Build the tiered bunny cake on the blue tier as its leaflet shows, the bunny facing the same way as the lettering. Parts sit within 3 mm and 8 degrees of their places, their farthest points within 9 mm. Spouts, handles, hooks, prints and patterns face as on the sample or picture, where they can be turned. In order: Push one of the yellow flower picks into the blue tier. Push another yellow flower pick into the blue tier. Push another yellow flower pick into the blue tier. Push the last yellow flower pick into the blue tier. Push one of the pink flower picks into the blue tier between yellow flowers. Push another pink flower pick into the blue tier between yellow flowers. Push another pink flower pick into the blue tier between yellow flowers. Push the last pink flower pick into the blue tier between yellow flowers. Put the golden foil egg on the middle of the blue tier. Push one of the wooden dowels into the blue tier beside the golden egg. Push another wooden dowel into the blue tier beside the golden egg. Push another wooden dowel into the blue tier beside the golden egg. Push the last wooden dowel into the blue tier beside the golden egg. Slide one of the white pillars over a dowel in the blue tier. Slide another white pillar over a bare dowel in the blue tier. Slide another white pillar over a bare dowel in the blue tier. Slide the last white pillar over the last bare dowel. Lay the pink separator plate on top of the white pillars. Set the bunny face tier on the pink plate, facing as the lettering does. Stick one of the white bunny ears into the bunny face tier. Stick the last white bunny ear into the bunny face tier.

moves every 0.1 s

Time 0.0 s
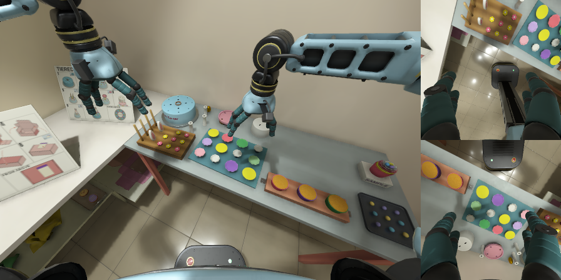C549 R532579331500600500400500499112t519434631i519566631m481566631r481434631e592518284 L440554328500600500600500501111t519566631i519434631m481434631r481566631e394514268

R500500499 L500499499
B502502499
B507506497
L500500499 B515513495
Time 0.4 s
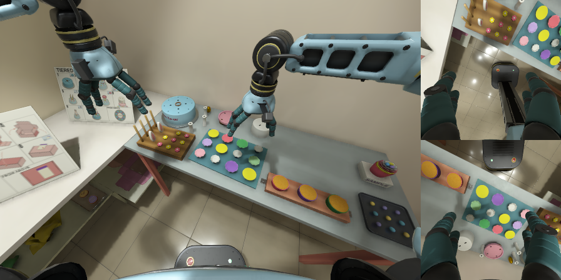C549 R531579331500600500400500499112t519434631i519566631m481566631r481434631e592519285 L440553328500600500600500501111t519566631i519434631m481434631r481566631e394514268

R499500501 B523520492
B530527490
B537532488
B543537486
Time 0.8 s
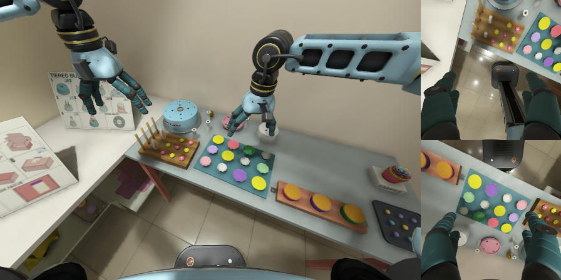C549 R532579331500600500400500499112t519434631i519566631m481566631r481434631e594519283 L440554328500600500600500501111t519566631i519434631m481434631r481566631e396514266

B547541483
B550544482
B553545482
B555546482
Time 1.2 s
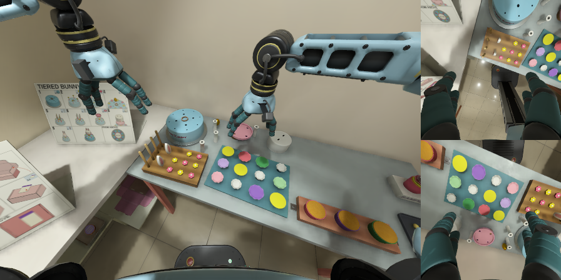C549 R532579331500600500400500499112t519434631i519566631m481566631r481434631e594519283 L440554328500600500600500501111t519566631i519434631m481434631r481566631e396514265

B555547481
B553546481
B551544482
B548541484
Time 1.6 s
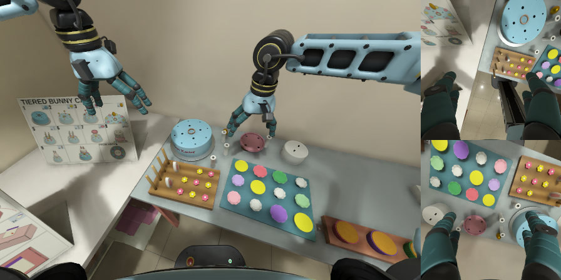C549 R532579331500600500400500499112t519434631i519566631m481566631r481434631e595518282 L440554327500600500600500501111t519566631i519434631m481434631r481566631e396514264

B544538485
B538534487
B532528489
B525522491
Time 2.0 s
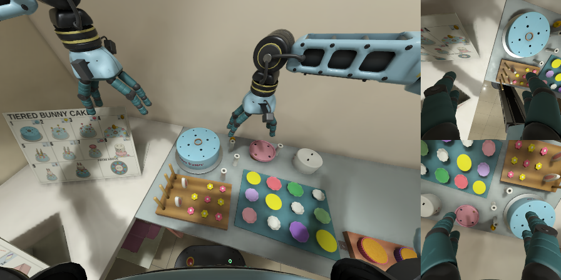C549 R532579330500600499400500499112t519434631i519566631m481566631r481434631e594518282 L440554327500600500600500501111t519566631i519434631m481434631r481566631e396513265

B518515493
B510509496
hold
hold
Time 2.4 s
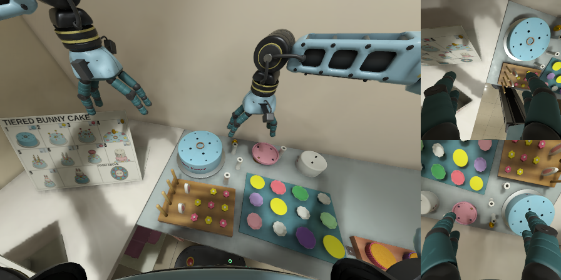C549 R532579330500600500400500499112t519434631i519566631m481566631r481434631e593518283 L440554327500600500600500501111t519566631i519434631m481434631r481566631e394513267

hold
hold
hold
R495503497501497501500t500504500i500496500m500496500r500504500 L499499500500495499500t500495500i500505500m500505500r500495500
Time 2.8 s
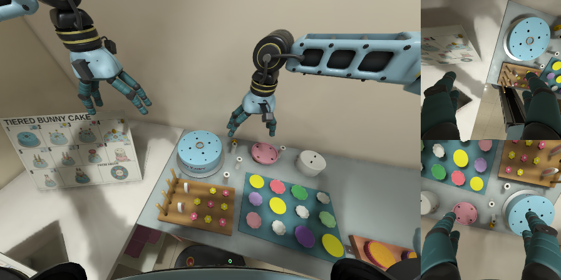C549 R532579331500600500400500499112t519434631i519566631m481566631r481434631e592518284 L440554328500600500600500501111t519566631i519434631m481434631r481566631e394514268

R491507491502494502500t500512500i500488500m500488500r500512500 L500497499499490499500t500488500i500512500m500512500r500488500
R485511485504490503500t500512500 L501496498499483498500t500488500i500512500m500512500r500488500
R481514482505488504500t500511500i500489500m500489500r500511500 L501497498498480497500t500489500i500511500m500511500r500489500
R478517481506486504500t500511500i500490500m500490500r500510500 L500498499498478497500t500489500i500511500m500511500r500489500
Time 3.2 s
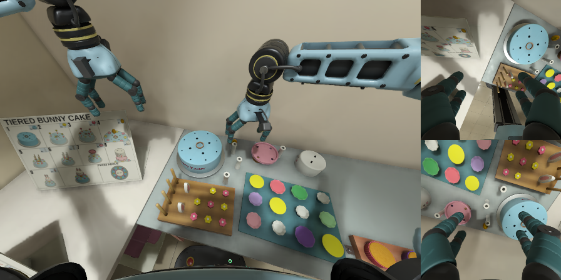C549 R527582327497600504401497489088t519448631i519553632m481553632r481447632e593519284 L440553327503600499598498519087t519551631i519448631m481448631r481553631e394513268

R477519480506486504500t500511500i500489500m500489500r500511500 L499499499498477497500t500489500i500511500m500511500r500489500
R477521480506485504500t500511500i500489500m500489500r500511500 L500499499497476497500t500489500i500511500m500511500r500489500
R477522480506485504500t500511500i500490500m500490500r500510500 L500499499497476497500t500489500i500511500m500511500r500489500
R477523480507485504500t500509500i500490500m500490500r500510500 L500499499497476498500t500489500i500511500m500511500r500489500e502496499
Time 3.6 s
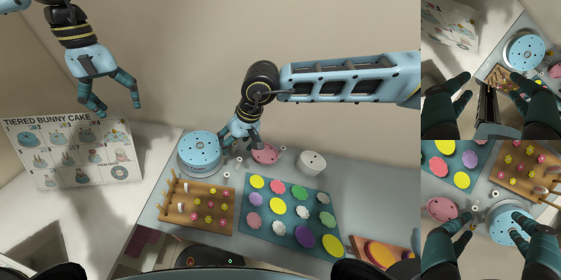C549 R519589321492599510404495472062t519463632i519541632m481541632r481459632e593520285 L440553328507600497590495544060t519537631i519460631m481460631r481540631e394513267

R477524480507485504500t500505500i500496500m500496500r500504500 L500500499497477498500t500488500i500511500m500511500r500489500
R477525479507486504500t500503499i500496499m500496499r500504499 L500500499497477498500t500488500i500512500m500512500r500488500
R478526479507486503500t500501499i500499499m500499499r500501499 L500500499496477498500t500494500i500512500m500512500r500488500
R477528479507486503500t500506499i500491499m500491499r500509499 L500499499496477498500t500494500i500506500m500506500r500494500
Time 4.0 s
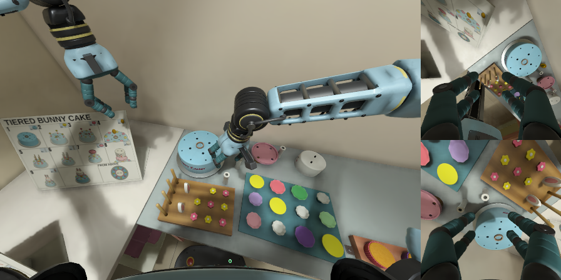C549 R512598315487598516410495457053t519467631i519536631m481536631r481464631e590522288 L440553328510599495576496565036t519526631i519473632m481473632r481527632e394513267

R477530480508485503500t500501500i500497500m500497500r500503500 L500500499496477498500t500499499i500503499m500503499
R477533480508485503500t500505499i500492499m500492499r500508499 L501500499496477498500t500493498i500508498m500508498r500492498
R478537480508486502500t500498500i500501500m500501500r500499500e477507514 L501501498495477498500t500499500i500502500m500502500r500498500
R480540481507487502500e475510515 L501501499496479498500t500496499i500507498m500507498r500493498
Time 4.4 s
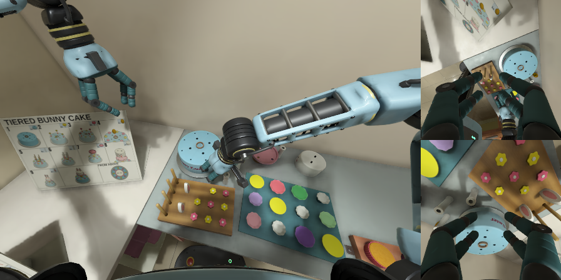C549 R504608310482596522418497443045t519469630i519531631m481531631r481469631e585524292 L440553327514599493556498583027t519521631i519478631m481478631r481522631e394513266

R483541483506489502500t500497501e475515516 L500502499496482499500t500502501i500499501m500499501r500501501
R486540487505491501500e481524517 L500501499497488499500r500501500
R490537490504494501500e488532516
R495531493503496501500e495533512 Li500499500m500499500
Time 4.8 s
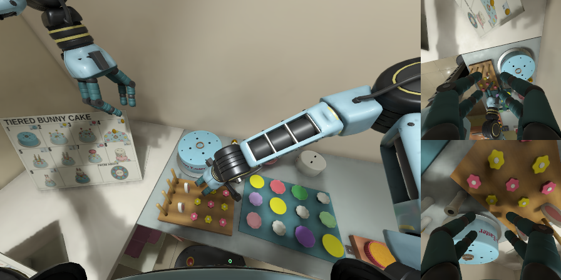C549 R499621306479594525424500435049t519467631i519533631m481533631r481467631e578530297 L440554328516598492545500589028t519523631i519478631m481478631r481522631e394513266

R498523496e500528508
R500514498
hold
hold
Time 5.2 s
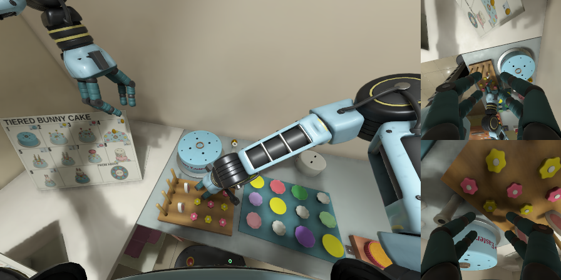C549 R499626305477594526425500434049t519467631i519533631m481533631r481467631e577537299 L440554327516598492545500589028t519523631i519478631m481478631r481523631e394513266

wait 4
R501499498 L502499498
L502499497
hold
hold
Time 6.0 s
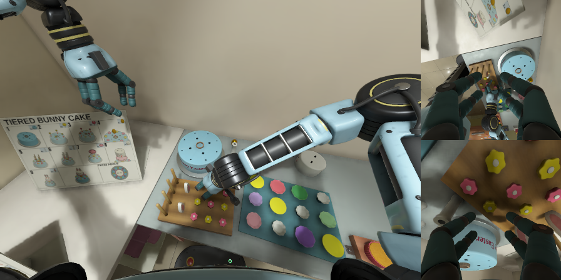C549 R499626305477594526425500434049t519467631i519533631m481533631r481467631e578537299 L440554327516598492545500589028t519523631i519478631m481478631r481523631e394513266

hold
hold
R501501499500493500500t500510500i500490500m500490500r500510500e506507499
R501501498500486500500t500507499i500489499m500489499r500511499e512511498
R501502497500479500500t500504500i500496500m500496500r500504500
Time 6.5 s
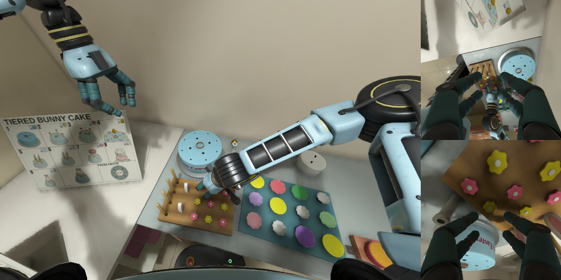C549 R499626305476594524428500430037t519474631i519527631m481527631r481473631e579538299 L440554327516598492545500589028t519523631i519478631m481478631r481523631e394513266

R500502497500476500500t500504500i500496500m500496500r500504500
R500503496500475500500t500510498i500486497m500486497r500514497
R499503497500475500500t500503500i500497500m500497500r500503500
R500503497500476500500t500508498i500488497m500488497r500512497
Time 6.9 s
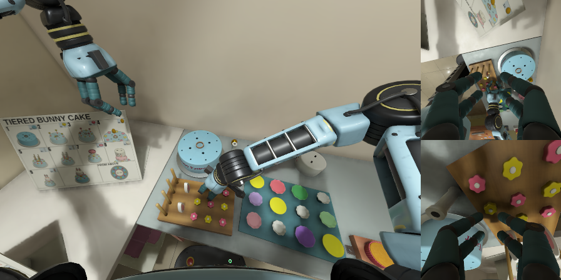C549 R499627304471594517449500414021t519481630i519518629m481518629r481482629e582539298 L440553327516598492545500589028t519523631i519478631m481478631r481523631e394513266

R500505498500479500500t500497501i500505501m500505501r500495501
R500509498500485500500
R500513498i500507502m500507502r500493502e496505503
R501512498
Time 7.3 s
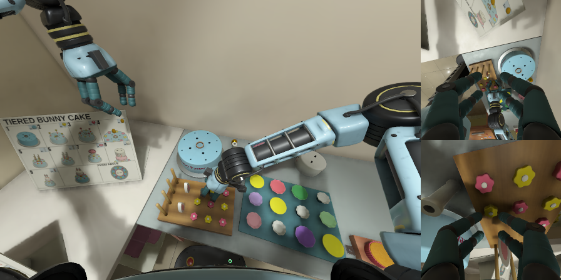C549 R498629303468594511467500406027t519478631i519521630m481521630r481479630e582540298 L440553327516598492545500589028t519523631i519478631m481478631r481523631e394513266

hold
hold
hold
hold
Rt500504500i500496500m500495500r500505500
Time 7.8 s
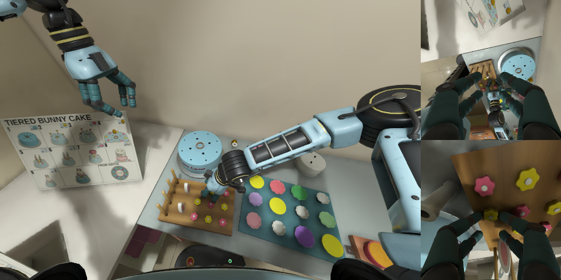C549 R498632303468594511468500405028t519478631i519522631m481522631r481478631e582541299 L440554327516598492545500589028t519523631i519478631m481478631r481523631e394513266

hold
Rt500504500m500495500r500505500
Rt500504500i500495500m500496500r500504500
Rt500504500
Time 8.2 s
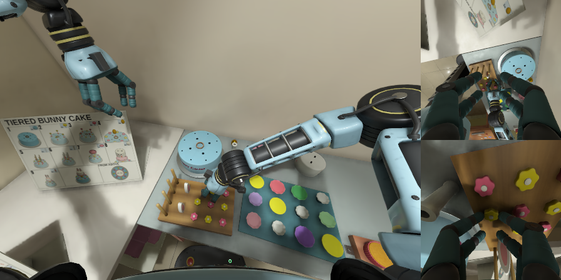C549 R498632303468594511468500405022t518482631i519520631m481517631r481483631e582541299 L440554327516598492545500589028t519523631i519478631m481478631r481523631e394513266

Rt500501499i500497499m500498499r500502499
R500501499t500504498i500492497m500493497r500507497
hold
hold
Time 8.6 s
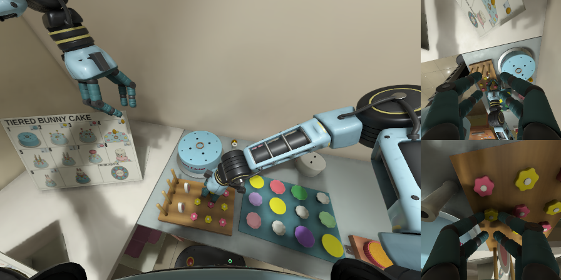C549 R498632303468594511468500405020t518483630i519519630m481512629r481488629e582541299 L440554327516598492545500589028t519523631i519478631m481478631r481523631e394513266

Rt500504499i500492498m500497499r500503499
Rt500505498i500491497m500497499r500503499
Rt500506498i500490497m500496499r500504499
Rt500507498i500489497m500495499r500505499
R501499499t500504499i500493498m500500501r500500501
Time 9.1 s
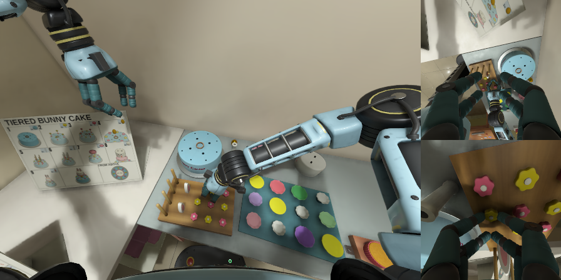C549 R498632303468594511467500405017t518484630i519517630m481507628r481493628e582541299 L440554327516598492545500589028t519523631i519478631m481478631r481523631e394513266

R501498499t500503500i500495499m500502501r500498501
R501496500
R501492499t500504499i500494498
R500486499m500499500r500501500
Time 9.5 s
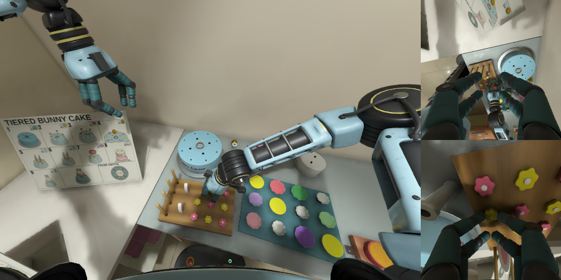C549 R498631303468594511467500405017t518484630i519517630m481509629r481491629e582541298 L440554327516598492545500589028t519523631i519478631m481478631r481523631e394513266

R500480500t500504499i500494499m500499500r500501500
R500470504500502500500
R500463511500503500500m500501500r500499500e506480492
R499460526500507500500t500503499e503481493
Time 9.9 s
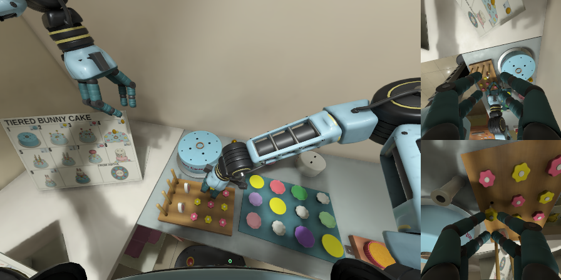C549 R498623305468594511466500406017t518484630i519517631m481508629r481492629e584536297 L440554327516598492545500589028t519523631i519478631m481478631r481523631e394513266

R497461540500511500500e500483495
R496465553500515499500t500502500i500495499m500502501r500498501
R496470560500516499500
R496475564500517499500
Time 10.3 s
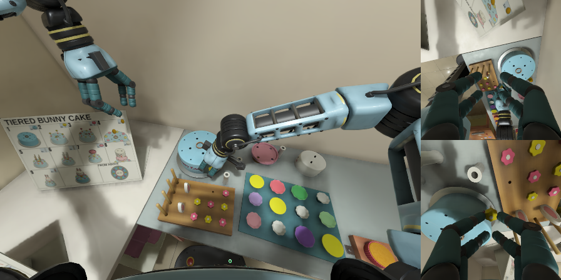C549 R497611320471595515454500411017t518484631i519517631m481510629r481490629e583532296 L440554327516598492545500589028t519523631i519478631m481478631r481523631e394513266

R496479565500518500500t500503499
R496483566501518500500
R496486566501519500500
R496490568502519501500
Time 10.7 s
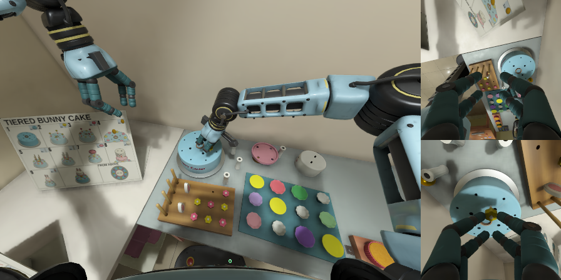C549 R496605341475595520437500422017t518484631i519517631m481510630r481490630e577533298 L440554327516598492545500589028t519523631i519478631m481478631r481523631e394513266

R496495568502519501500
R497502566502518501500
R497509561502517501500t500502499i500496498m500501500r500499500
R498515548502513501500
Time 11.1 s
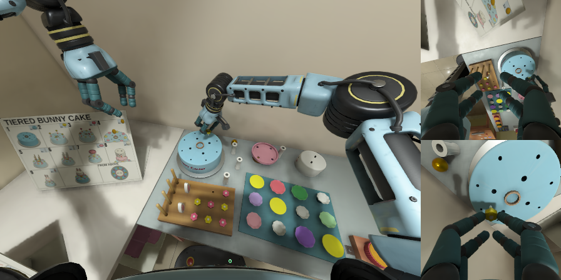C549 R495604360478595524425499434017t518484631i519517631m481510630r481490630e565538302 L440554327516598492545500589028t519523631i519478631m481478631r481523631e394513266

R499520532502509500500
R500516516502505500500t500504499i500494498m500498499r500502499
R501510506t500507498i500491497m500494498r500506498
Rt500506498
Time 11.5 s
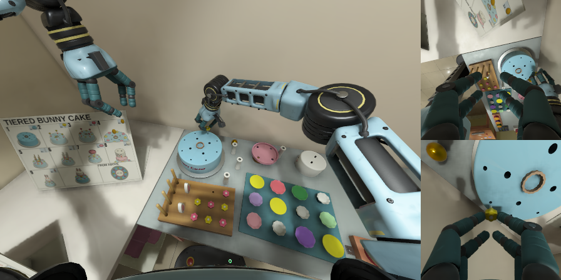C549 R494610371480594527418500442017t518484631i519517631m481509629r481491629e559543303 L440554327516598492545500589028t519523631i519478631m481478631r481523631e394513266

Rt500503499i500494498m500500501r500500501
Rt500502499i500496499m500503501r500497501
hold
hold
